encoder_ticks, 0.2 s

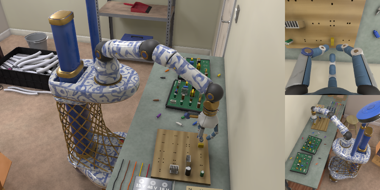R joints 31 63 8 49 -8 69 -88, 615 -294 82, -1 0 -100, 44 90 -1, 22, tips 0 -19 147, 17 10 146, -17 10 147. Torso joints 539. Base. Camera 517 -1147 940, -17 78 -61, 98 22 0
2400,2767,2138,2604,1956,2832,1045,22,0,-19,147,17,10,146,-17,10,147,539,0,0,2048

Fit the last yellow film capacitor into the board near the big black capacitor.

2401,2773,2138,2601,1956,2829,1044,22,0,-19,146,17,9,147,-17,10,147,539,0,0,2048
